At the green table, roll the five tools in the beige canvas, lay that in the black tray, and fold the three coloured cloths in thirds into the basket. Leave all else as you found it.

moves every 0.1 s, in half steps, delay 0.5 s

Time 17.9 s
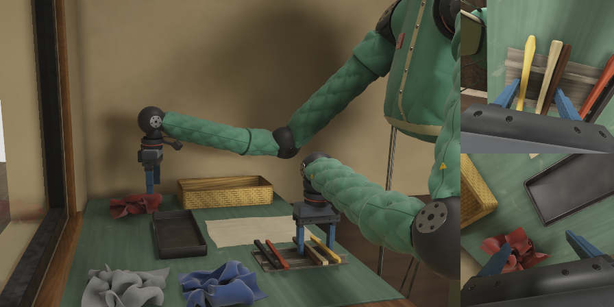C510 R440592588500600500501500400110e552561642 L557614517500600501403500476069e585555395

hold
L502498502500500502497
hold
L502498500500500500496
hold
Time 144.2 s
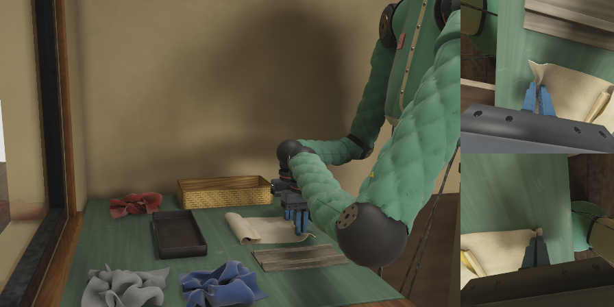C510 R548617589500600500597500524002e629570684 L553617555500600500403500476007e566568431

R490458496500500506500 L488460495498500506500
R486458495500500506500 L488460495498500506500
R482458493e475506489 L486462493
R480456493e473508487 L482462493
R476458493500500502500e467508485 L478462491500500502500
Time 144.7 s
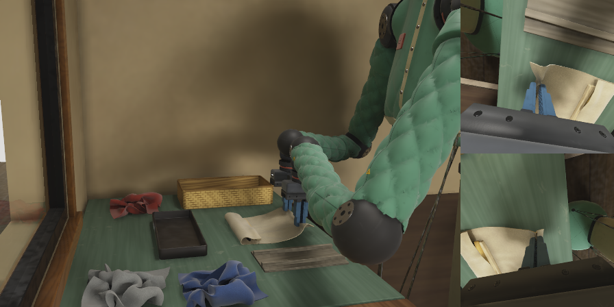C510 R546607588496600499597504524002e627569686 L552608555495600499403495476007e562566431

R472458493e457504488 L476460491
R468460491500500500500e440494497 L471464489500500500500
R463462490e422478506 L467464489500500498500
R461466490502500498500e416472510 L463468490
R460468490502500498500e416468510 L463472490500500498500e463460490
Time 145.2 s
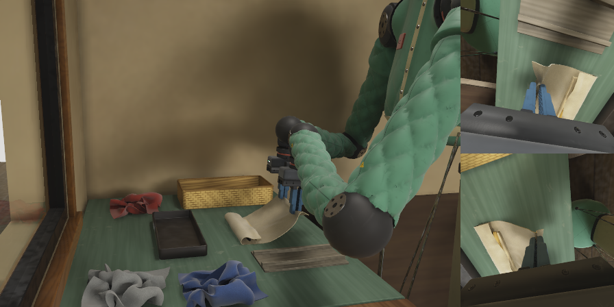C510 R542596587493600498597508524002e621570684 L547598554492600498403492476007e558562431

R502498498500500500500 L508502502500500500500e502502502
R500498498 L524510505
hold
hold
hold
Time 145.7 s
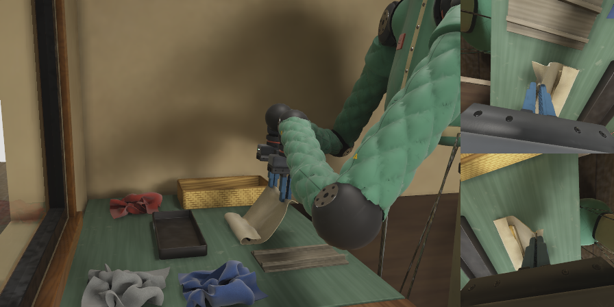C510 R535589585493600498597508524002e610567684 L539589551492600499403492476007e552557429

hold
hold
hold
hold
hold
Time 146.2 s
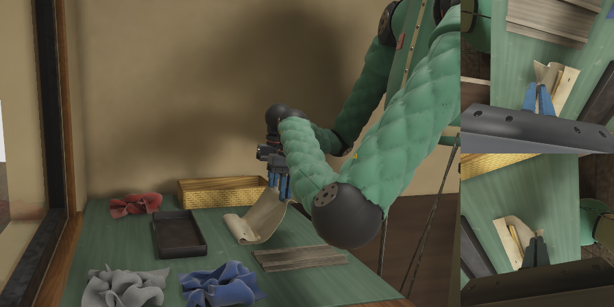C510 R534589585493600498597508524002e610567684 L540590552492600498403492476007e555559430

hold
hold
hold
hold
hold
hold
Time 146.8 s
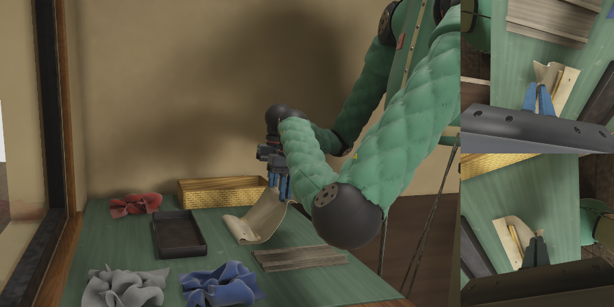C510 R534589585493600498597508524002e610567684 L540590552492600498403492476007e555559430

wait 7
Re509518482
Re526536461
Re536548446
Re535546442
Re535546438
Re535544436
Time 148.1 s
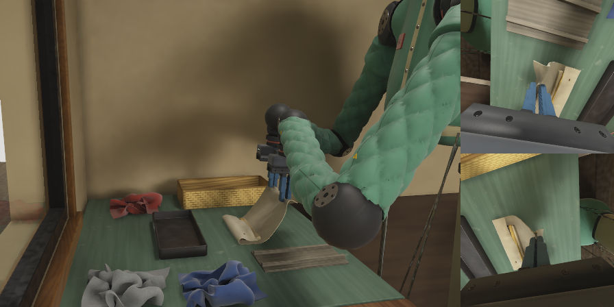C510 R534589585493600498597508524002e610568683 L540590552492600498403492476007e555559430

Re533542434
hold
Re503510482
hold
hold
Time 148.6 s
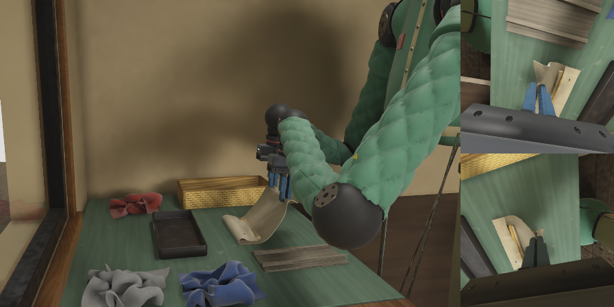C510 R534589585493600498597508524002e621580669 L541590552492600499403492476007e555559430

hold
R494496496497500514500 L496496496497500514500
R488494497493500528500 L490494494493500528500
R486492497492500536500 L488492495492500534500
R488490495492500536500 L488490497492500534500
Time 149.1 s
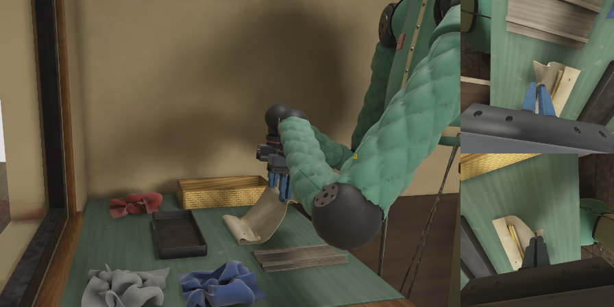C510 R534589585493600498597508524002e625583663 L540591552492600498403492476007e555559430

R486490495492500534500e547492516 L488490495491500532500
R486490495491500530500 L490492494491500530500
R492492496495500520500 L494494496495500520500
hold
hold
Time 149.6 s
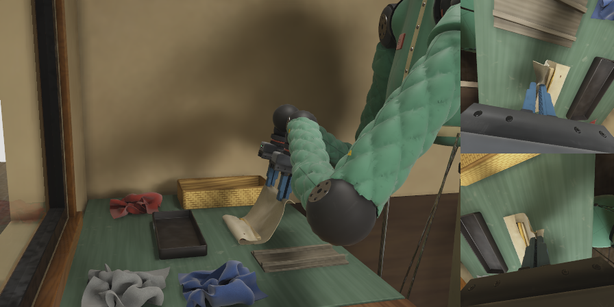C510 R531588584471595493593530523002e632581669 L538589551471595493408470477007e551557432

L502498498
L502498498
hold
R502498500
hold
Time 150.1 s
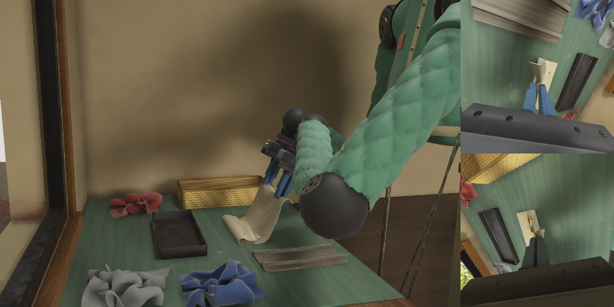C510 R529587584458590489587544522002e639580671 L536589551457590489413456478007e549556433

R502498498
R502498498
hold
B500500499
R500498498 L500498496 B500501498
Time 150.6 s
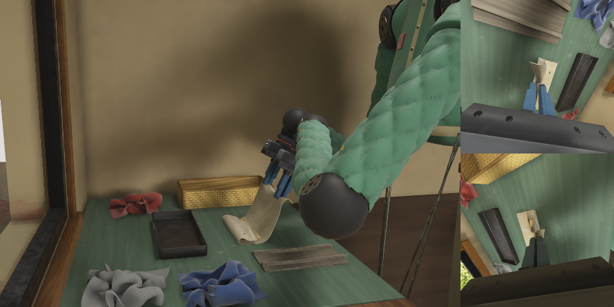C510 R529587584458590489587544522002e639580671 L536589551457590489413456478007e549556433

R498498496 B499501497
R496496492500498502500 L498498494500498500500 B498502496
R494496492 L498498492500496500500 B498503494
R494498492500498500500 L498498490 B498504492
R492498490500496500500 L496498490500496500500 B497504491
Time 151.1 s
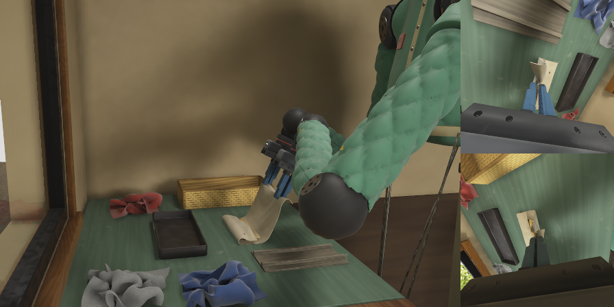C510 R529587584458590489587543522002e639580670 L536589551457590490413456479007e549556433

R490498490500496500500 L494496490500496500500 B497505490
R487496489500494500500 L494496490500494500500 B497505488
R485496487500494500500 L491498486500494500500 B496506486
R483496485500494502500 L489498486500494500500 B495507485
R483498485500494502500 L489498484500494500500 B495507484
